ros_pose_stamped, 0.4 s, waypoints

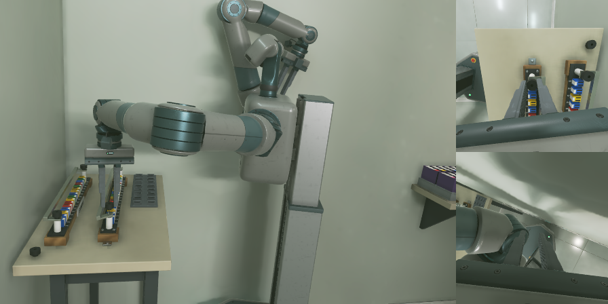R -7 -303 416, 33 -6 -94, -83 -50 -26, 30. L 485 385 112, 0 1 -100, 91 41 0, 23. Base. Camera 107 1353 545, 5 -97 -25, -99 -8 9
right_pose: {position: {x: -0.0070, y: -0.3034, z: 0.4163}, orientation: {x: -0.850, y: 0.499, z: -0.159, w: 0.060}}
right_gripper: {position: 0.0305}
left_pose: {position: {x: 0.4850, y: 0.3846, z: 0.1118}, orientation: {x: -0.542, y: -0.840, z: -0.001, w: 0.003}}
left_gripper: {position: 0.0231}
base: {forward: 0.0000, left: 0.0000, turn_left: 0.000}

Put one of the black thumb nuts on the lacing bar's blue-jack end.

right_pose: {position: {x: -0.0073, y: -0.3031, z: 0.4164}, orientation: {x: -0.850, y: 0.499, z: -0.158, w: 0.060}}
left_pose: {position: {x: 0.4858, y: 0.3841, z: 0.1063}, orientation: {x: -0.541, y: -0.841, z: -0.001, w: 0.001}}
left_gripper: {position: 0.0003}
base: {forward: 0.0001, left: 0.0000, turn_left: 0.000}
